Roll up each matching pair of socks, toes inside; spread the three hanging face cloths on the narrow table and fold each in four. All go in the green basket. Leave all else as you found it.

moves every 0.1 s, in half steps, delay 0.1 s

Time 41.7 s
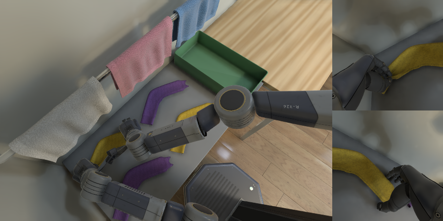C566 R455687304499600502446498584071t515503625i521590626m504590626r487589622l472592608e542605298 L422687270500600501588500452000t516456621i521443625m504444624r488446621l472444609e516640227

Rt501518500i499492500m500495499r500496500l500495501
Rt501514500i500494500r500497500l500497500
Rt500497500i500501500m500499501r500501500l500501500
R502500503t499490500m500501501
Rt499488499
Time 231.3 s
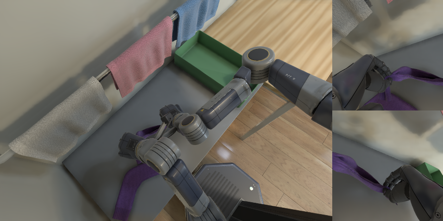C566 R494672307493600499455497589001t516543622i521558625m504558624r488554621l473557609e567619338 L468657282500600508593503462001t516458623i520442625m504442625r487446621l473445609e527663226

R488498436e455500466 L488498436
R489498437e458504463 L488498436
R489500442e461504464 L489500442
R491500451 L491500451
R492498464 L494498463
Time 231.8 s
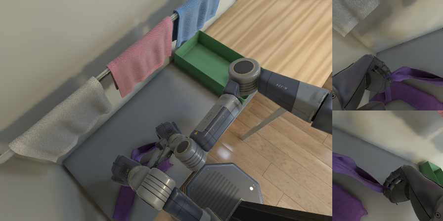C566 R491672291493600500455497589001t516543622i521558625m504558624r488554621l473556609e556620328 L464657265500600508593503462001t516458623i520442625m504442625r487446621l473445609e529665219

R496500473 L497498475
R500500486 L499500488
hold
hold
hold
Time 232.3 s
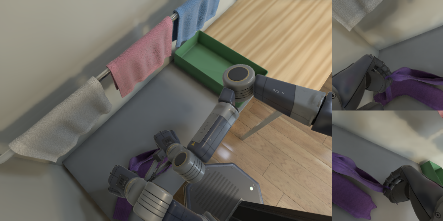C566 R490672287493600499455497589001t516543622i521558625m504558624r488554621l473556609e554620325 L464657262500600507593503462001t516458623i520442625m504442625r487446621l473445609e529665218

hold
R503498501
R504498502 L506498501
hold
L503498501
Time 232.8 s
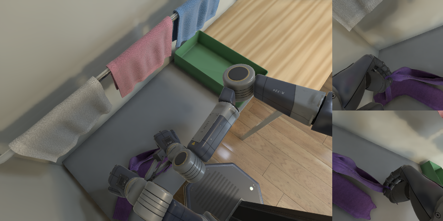C566 R490672288493600499455497589001t516543622i521558625m504558624r488554621l473556609e554620326 L464657262500600508593503462001t516458623i520442625m504442625r487446621l473445609e529665218

hold
hold
R500502493 L499500491
R495504486 L494502485
R491506477 L491506477
R489508469 L488508472
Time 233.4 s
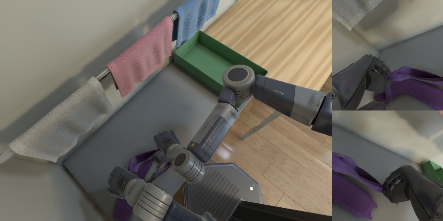C566 R489673286493600499455497589001t516543622i521558625m504558624r488554621l473556609e552621323 L463658260500600508593503462001t516458623i520442625m504442625r487446621l473445609e529665217

R489510466 L486510469
R489512466e479496473 L485512467
R491514472e483498475 L488514472
R494514477 L491516477
R496514481 L495518482
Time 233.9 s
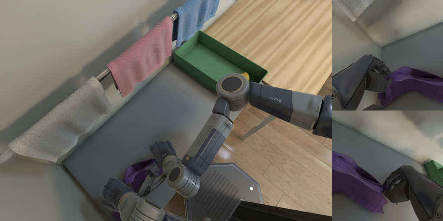C566 R486676277493600500455497589001t516543622i521558625m504558624r488554621l473556609e548621316 L459661252500600508593503462001t516458623i520442625m504442625r487446621l473445609e531666212

R496516483 L494520485
R498516487 L495520486
R499516488 L498520489
R503516491 L499518491
R504514492 L500516493
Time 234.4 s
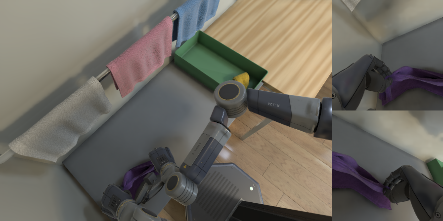C566 R485681273493600499455497589001t516543622i521558625m504558624r488554621l473556609e547624312 L457667248500600507593503462001t516458623i520442625m504442625r487446621l473445609e535666207

R507510495 L501512494
R508508497 L502510496
R506506498 L502508496
L503504498
R504500499
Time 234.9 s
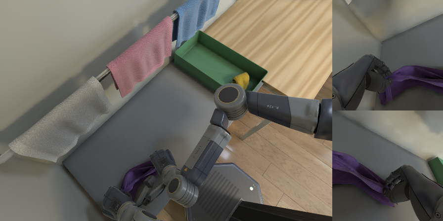C566 R486684272493600499455497589001t516543622i521558625m504558624r488554621l473556609e547625311 L457671246500600507593503462001t516458623i520442625m504442625r487446621l473445609e537666205

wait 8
Rt500505498
Rt500503499i500496499m500499500r500501500l500501500
Rt499498501i500499500m500501501r500504500l499503500
Rt499489502i500504500m500505501r500509500l500507500
Rt499488502i500505501m500505501l500508500
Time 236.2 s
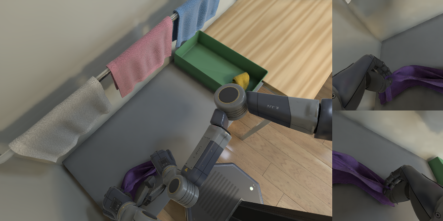C566 R486684272493600499455497589002t516541623i521558625m504559625r488557621l472558609e547625312 L457671247500600508593503462001t516458623i520442625m504442625r487446621l473445609e537666205

Rt499489501i500505500m500504500r500506500
Rt500496500l500503500
Ri500501500
Rt500499500i500501500m500502500r500501500l500502500
R503498501t500497500i500503500m500503500r500503500l500504500
R503496501l500503500
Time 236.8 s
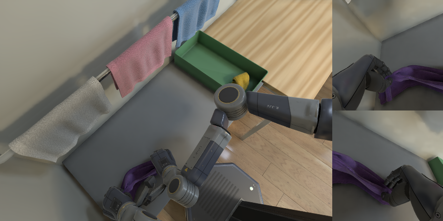C566 R486684272493600499455497589019t515530624i521564625m504564625r487565621l472566609e547625312 L457671247500600508593503462001t516458623i520442625m504442625r487446621l473445609e537666205

hold
Rt500498500i500502500m500502500r500502500l500502500
Rt500497500i500503500m500503500r500503500l500503500
Rm500503500l500503500
R503498501
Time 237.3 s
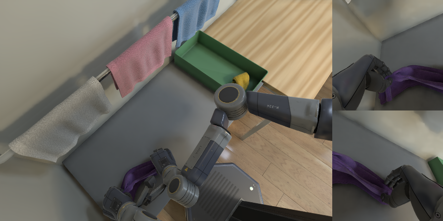C566 R486684272493600499455497589028t515526624i521568625m504568625r487569621l472571609e547625312 L457671246500600508593503462001t516458623i520442625m504442625r487446621l473445609e537666205

Rt500498500i500502500m500502500r500502500l500502500
Rt500496500i500503500m500503500r500503500l500503500
R503496501t500498500i500502500m500502500r500502500l500502500
Rt500495500i500505500m500505500r500505500l500505500
R504496502t500498500i500502500m500502500r500502500l500502500
R507492503t500494500i500506500m500506500r500506500l500506500
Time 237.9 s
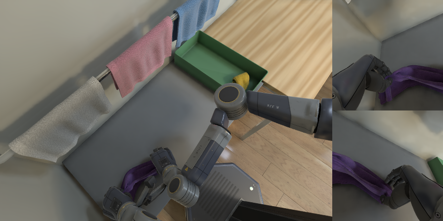C566 R486683272493600499455497589038t515521624i521573625m504573625r487574621l472576609e547625312 L457671246500600508593503462001t516458623i520442625m504442625r487446621l473445609e537666205

R508488504t500498500i500501500m500501500r500501500l500501500
R510486508t500493500i500507500m500507500r500507500l501505500
R514484510t501498500i500501500m500501500r500501500l500501500e503490515
R518482512500498500500t501493500i500506500m500507500r500506500l501505500 L502500499
R519482514501492502500i500504500m500504500r500504500l500504500
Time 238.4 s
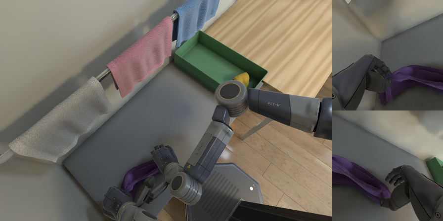C566 R489680274493600499454497589049t515515624i521579625m504579625r487579622l473580609e549623316 L457671246500600508593503462001t516458623i520442625m504442625r487446621l473445609e537666205

R526484521501482502500t500496500l500504500 L501508497
R536484528503474501500l500503500 L498520494
R543482534504470502500e546484563 L497526492
R546482536504468502500e552478566 L496530491
R544486533504468502500e556478564 L497526492
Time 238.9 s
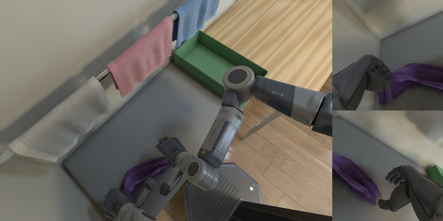C566 R499675283491600500434494575057t515510624i521583625m504583625r487583622l473586609e559620331 L456677245500600508593503462001t516458623i520442625m504442625r487446621l473445609e539666201

R538490527502468503500e556480554 L498522494
R532490522503468505500e554472550 L498518494
R531490520503468505500 L498514494
R530492519503468505500 L501514494
R528494517503468505500 L501512494
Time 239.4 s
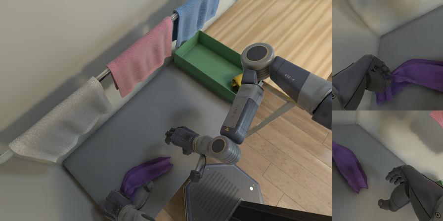C566 R507672289486599500414489551057t515510624i521583625m504583625r487583622l473586609e574613345 L455682243500600507593503462001t516458623i520442625m504442625r487446621l473445609e541666199

R525494515502468506500 L502510496
R521494513502470506500e554464529 L502508496
R518496509503470505500 L502504496
R515498507503472505500
R511500505502476506500 Lt500495498i500506498l500499500
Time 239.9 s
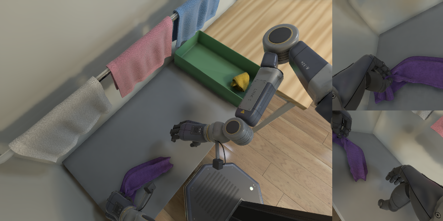C566 R512671293482598498404483523057t515510624i521583625m504583625r487583622l473586609e589604352 L455684243500600508593503462001t516458623i520442625m504442625r487446621l473445609e542666197

R509500503499482506500 Lt500501500i500502500m501500500r500496500l500496500
R509500503499484506500 Lt499508502i501498501m500497501r500493500l500493500
R508502504499484506500 Lm500498501
R508502504501484504500 Lt500512501i500494500m500494500r500492500l500492500
R508502504502484506500e522486504 Lt500503500i500499500m500499500r500499500l500498500
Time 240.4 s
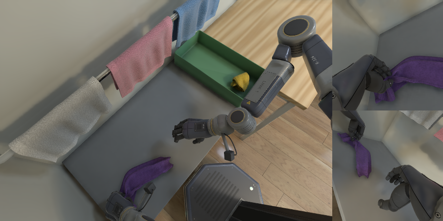C566 R514672294477597494403478507057t515510624i521583625m504583625r487583622l473586609e598601354 L455684243500600507593503462012t515466624i521439626m504439625r487439621l473437609e542666197

R507502503500484507500 L503498501t500507500i500494500m500493500r500493500l500493500
R506502501499484506500 Lt500501500i500499500m500499500r500499500l500498500
R506502501501484504500 Lt500508500i500492500m500493500r500492500l500492500
R506500501501482504500 L502498499t500501500i500499500m500499500r500499500l500499500
R506500501499482506500 Lt500508500i500492500m500492500r500492500l500492500
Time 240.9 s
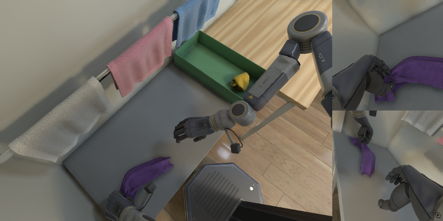C566 R516672295474596490404473490057t515510624i521583625m504583625r487583622l473586609e603599355 L455684243500600507593503462026t515474624i521432626m504433625r487432621l473430609e542666197

R503502501499484506500 L502498499t500501500i500499500m500499500r500499500l500499500
R503500501499486506500 L503496501t500508500i500492500m500492500r500492500l500492500
R503500501501490504500 L503496501500502500500t500501500i500499500m500499500r500499500l500499500
R502500499501494504500 L501494502500504500500t500509500i500492500m500492500r500492500l500492500
R501500497499494503500 L500492500500504500500t500501500i500499500m500499500r501500500l500500499
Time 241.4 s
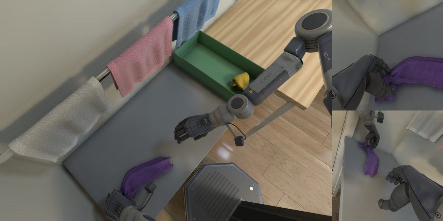C566 R516673295471595487407469480057t515510624i521583625m504583625r487583622l473586609e608600355 L456683243500600507592503461037t515479624i521427626m504427625r487426621l472424609e542666198

R502498499499496503500 L503492501500504500500t500509500i500492500m500492500r500492500l500492500
R502498499499496503500 L504490502500504500500t500501500i500499500m500499500r500499500l500499500
R502498499498496504500 L504488502500504500500t500509500i500491500m500492500r500491500l500491500
R502500499498496504500 L504486502500504500500t500501500i500499500m500499500r500499500l500498500
R502500499499496503500 L503484505t501509500i500492500m500492500r500492500l500492499
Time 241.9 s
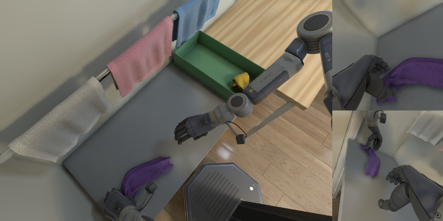C566 R516673295468594484409465477057t515510624i521583625m504583625r487583622l473586609e611601354 L456680244500600507591503458053t514487625i521419626m504419625r487418622l472415609e541666200

R502500499499496503500 L503484505500504500500t501501500i500499500m500499500r500499500l500498500
R502500499499498503500 L505486504t500508500i500492500m500492500r500492500l501496499
R502498499499498503500 L504486502500504500500t500501500i500499500m500498500r500498500l501500500
L502488503t500506500i500494500m500494500r500494500l500496499
R502500499501498502500 L503492501m500496500
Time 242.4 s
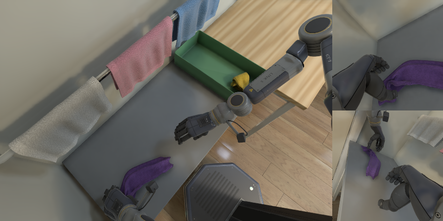C566 R516673295467593483411463474057t515510624i521583625m504583625r487583622l473586609e613603354 L457676245501600507589503455066t515493625i521413626m504412625r487412622l473411609e539667202

R501500497 L503496501l500496499
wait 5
L501500497
hold
hold
L505496504500504500500t500501500r500499500
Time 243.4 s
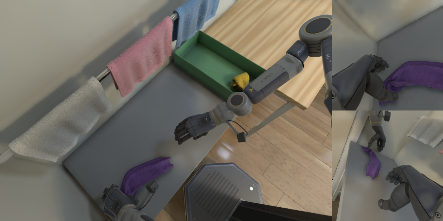C566 R516673295466593483411463473057t515510624i521583625m504583625r487583622l473586609e613603354 L457676246501600507589502454073t515497625i521409626m504409625r487409622l473406608e539667202

L511494509500510500500t500503500i500498500m500498500r500498500l500499500
L517494515500516500500r500498500
L522494519502520499500t500503500i500497500m500497500r500497500l500497499
L527494525502522499500
L530494530500526500500t500503500i500496500m500497500r500496500l500496498
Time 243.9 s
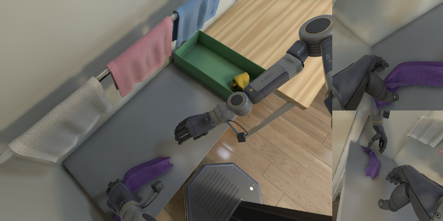C566 R516673295466593483411463473057t515510624i521583625m504583625r487583622l473586609e613603354 L462675251502600507581502441080t515501625i521406626m504406626r487405622l473404607e538667202

L532496529500528500500l500498499
L533498531501528502500t500502500m500497500
L535500530500526500500
L536502528500526500500m500499500
L540508531502526499500
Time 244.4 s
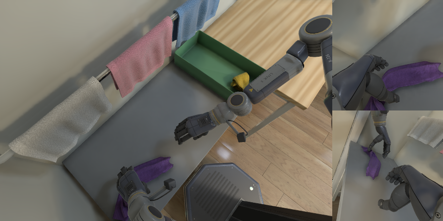C566 R516673295466593483411463473057t515510624i521583625m504583625r487583622l473586609e613603354 L471674260503600506563503422086t515504625i521403626m504403626r487403622l472402606e538667202

L543514531502526499500
L542518529500526500500
L540520526500526500500
L531520520500524500500
L521520513500520500500
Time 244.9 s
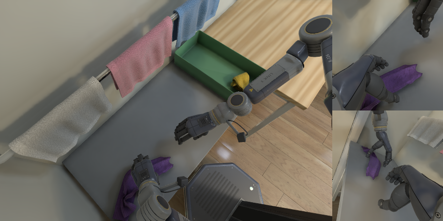C566 R516673295466593483411463473057t515510624i521583625m504583625r487583622l473586609e613603354 L481679268505600505542502409086t515504625i521403626m504403626r487403622l472402606e540666199

L513522508
L509524506502504499500
L505524504
L504522502i500499500
L504518502t500496501i500501500m500501500
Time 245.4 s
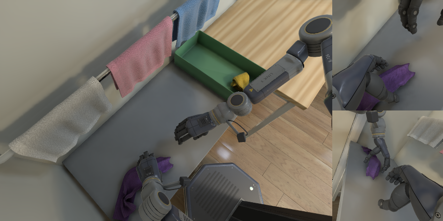C566 R516673295466593483411463473057t515510624i521583625m504583625r487583622l473586609e613603354 L484686270506600505537503407086t515504625i521403626m504403626r487403622l472402606e541666196

L503510501t500499500i500501500
Lt500496501
Lt500492501i500503501m500502500
Lr500502500l500502501
Lt500490501i499504501m500503500
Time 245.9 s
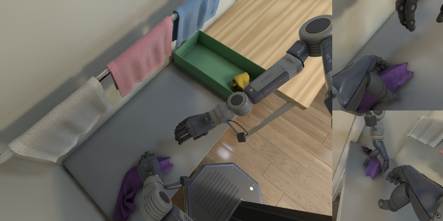C566 R516673295466593483411463473057t515510624i521583625m504583625r487583622l473586609e613603354 L484687270506600505537503407078t515498626i521406627m504405626r487403622l472403606e541666195

Lt500491500i499503500
hold
Lt501494500i500502500m500501500
Lt500510499i501497499m500499500
Lt500509499i501498499m500501500r500502500l500501501
Lt500507499i500494499m500500499r500504500l500503501
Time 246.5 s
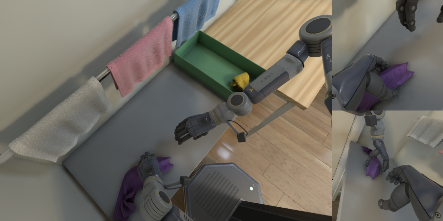C566 R516673295466593483411463473057t515510624i521583625m504583625r487583622l473586609e613603354 L484687270506600505537502407073t515495626i521408626m504406626r487404622l472404607e541666195

Lt500497500i500498500m500502500r500505500l500504502
Lt501491500i500502500m500502500
Lt501487500i500506501m500503500
Lt501488500m500503500r500498500l500497499
Lt500494500i500503500m500503500r500503500l500502501
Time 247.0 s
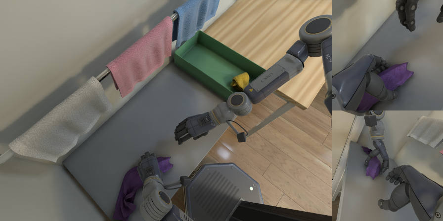C566 R516673295466593483411463473057t515510624i521583625m504583625r487583622l473586609e613603354 L484687270506600505537502407067t515491625i521408626m504409625r487410622l472408608e541666195

Lt499509499i500500499m500499500r500499500l500499500
Lt499508499i500497499m500501500r500502500l500502501
Li500501499
Lt500496500i500499500m500501500r500504500l500503501
Lt501490500i500502500m500501500
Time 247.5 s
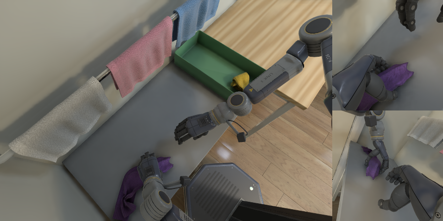C566 R516673295466593483411463473057t515510624i521583625m504583625r487583622l473586609e613603354 L484687270506600505537503407069t515495624i521410626m504411625r487411622l472409609e541666195

Lt501485500i500504501m500503500r500503500l500503500
Lt501486499i500506500m500504500r500502500l500502500
Lt500493500m500504500r500503500l500503500
Lt500493499i500506499m500505499r500505500l500504500
Lt500496500m500505500r500506500l500506500
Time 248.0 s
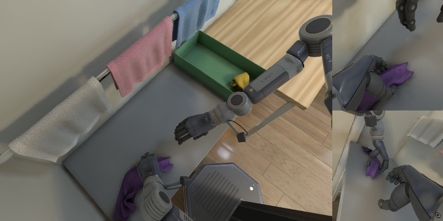C566 R516673295466593483411463473057t515510624i521583625m504583625r487583622l473586609e613603354 L484687270506600505537503407049t516479624i521415626m504415625r487415622l472414609e542666195

Lt500498500m500505500r500506500l500505500
Lr500505500l500504500
Lt499503500i500501500r500502500l500501500
Lt499507500r500499500l500499500
Lt499509500i500501500m500499500r500497500l500497500
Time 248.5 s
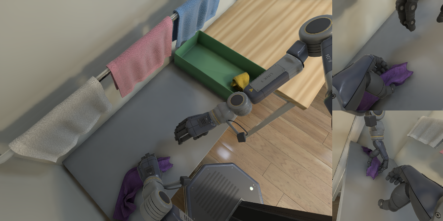C566 R516673295466593483411463473057t515510624i521583625m504583625r487583622l473586609e613603354 L484687270506600505537503407043t515478624i521419625m504421625r487422622l472421609e542666195

Li500501500
hold
Lt500499500i500503500m500502500r500502500l500502500
Lt501494500i500502500m500501500r500505500l500505500
Lt501489500i500504500m500502500r500505500
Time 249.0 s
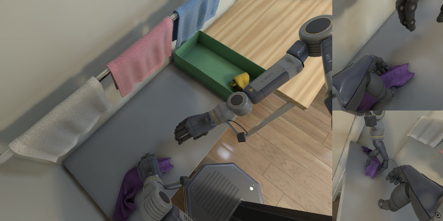C566 R516673295466593483411463473057t515510624i521583625m504583625r487583622l473586609e613603354 L484687270506600505537503407045t515482624i521422625m504421625r487423622l472421609e542666195

Lt501486499i500506500m500503500r500504500l500504500
Lt501489498i500506499m500504499r500503500l500503500
Lt500492498i500506499m500505499r500505500l500504500
Lt500497500m500504500r500505500l500505500
Lt500500501i500502500r500504500
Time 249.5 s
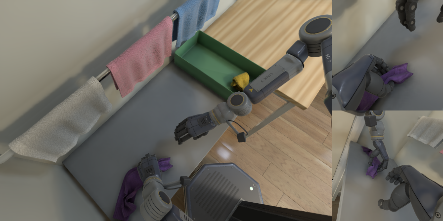C566 R516673295466593483411463473057t515510624i521583625m504583625r487583622l473586609e613603354 L484687270506600505537503407026t516469622i521430624m504427624r487429622l472427609e542666195

Lt500499500i500502500m500503500r500503500l500503500
Lt500496499i500503500m500503500r500503500l500503500
Lt500495499i500504500m500504500r500503500l500503500
Lt500495499i500504500
Lt500495499i500504500m500503500r500502500l500502500
Lt500495499i500504499m500503499r500503500l500503500
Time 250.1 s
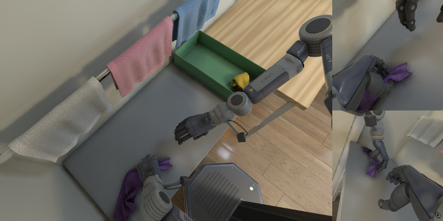C566 R516673295466593483411463473057t515510624i521583625m504583625r487583622l473586609e613603354 L484687270506600505537503407016t516465622i521435624m504432625r488434622l472432609e542666195

Lm500503499r500503500
Li500502500m500502500r500503500l500503500
Lt500501501i500500501
Lt500503502r500502500
Lt500504501i500499500r500502500l501502500
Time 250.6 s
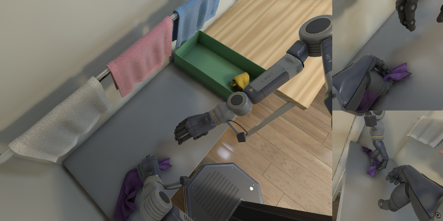C566 R516673295466593483411463473057t515510624i521583625m504583625r487583622l473586609e613603354 L484687270506600505537503407014t516465623i521437625m504435624r488438622l472436610e542666195

Lt500503501m500501500r500502500
Lt500502501r500502500l500502500
Lt500502501i500500501
Li500499501m500500501
Rl500499500 Lt500502501
R499500496499498503500 L501498497t500501500r500501500l500501500
R499504491497498507500t500502500i500499500m500499500r500499500l500498500 L499494498501500497500i500501500m500501500
R497506488497498509500 L500490500503500493500
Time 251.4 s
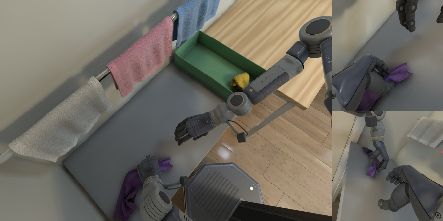C566 R516673294464592482412460473057t515511624i521583625m504583625r487583622l473585609e614606353 L484687270507600505537502407017t515468624i521436625m504436625r488440622l472439609e541666196

R495508486496498512500r500497500l500498500 L500486500504500492500t500503500i501500500r500498500l500498500
R495510482496498515500t500506500i500497500m500499500 L500484500504500492500t500505500i500498500m500498500r500493500l501493500
R494512480496498515500t500503500i500496500m500496500r500497500l500497500 L500484500503500491500r500493500
R494512480494496516500t500504500i500498500m500498500 L497484499503500491500i500498500l500495500
R494510480494496516500t499500500r500499500l500499500 L497484499503500491500i500499500m500499500
